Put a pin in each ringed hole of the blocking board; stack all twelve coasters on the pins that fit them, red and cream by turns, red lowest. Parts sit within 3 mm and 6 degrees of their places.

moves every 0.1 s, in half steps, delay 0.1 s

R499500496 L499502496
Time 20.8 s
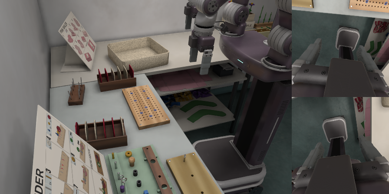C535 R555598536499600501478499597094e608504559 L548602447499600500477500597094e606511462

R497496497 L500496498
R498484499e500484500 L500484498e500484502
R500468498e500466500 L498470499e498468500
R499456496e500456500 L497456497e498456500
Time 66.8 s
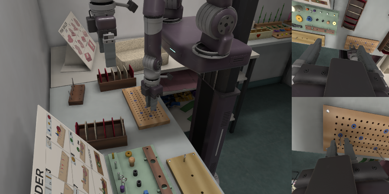C535 R504658458499600500438500578022e507533465 L469574409500600500467500594094e526483430

R480474511
R453490526
R428498541
R411500549
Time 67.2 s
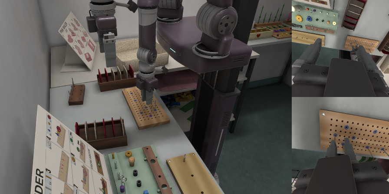C535 R497653462501600500438501578022e503527470 L469574409500600500467500594094e526483430

R403500556
R400502561
R400502561e406500543 Le500502500
R402502560e403500541 Le501502504
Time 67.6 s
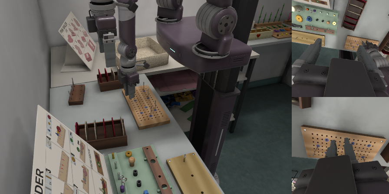C535 R479653472501600499438501578022e486527481 L469574409500600500467500594094e526483430

R402502560e413502549
R402502562499500504500e427506562
R400502563e441510569 Le500500502
R400500561
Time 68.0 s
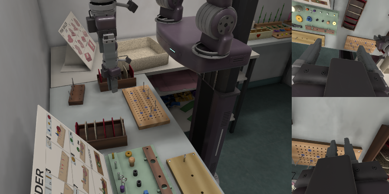C535 R458653484501600499438501578022e469527491 L469574408500600500467500594094e526484430

R398498561503500503500
R398500561507500504500
R397500559510500506500
R397498559
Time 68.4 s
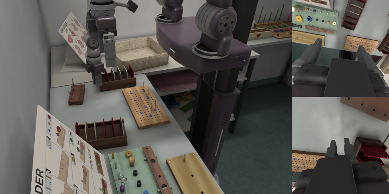C535 R434653498499600501438498578022e460530504 L469574409500600500467500594094e526484430

R397498559
R397498559
R401500556503500503500
R410500550
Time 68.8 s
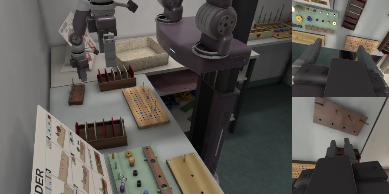C535 R413653511498600503438496578022e453536514 L469574409500600500467500594094e526484430

R429498539
R455498524
R478498512
hold
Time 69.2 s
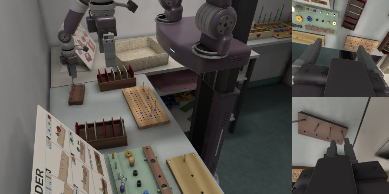C535 R400653518497600504438495578022e449544520 L469574409500600500467500594094e526484430

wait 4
R504498499
hold
hold
hold
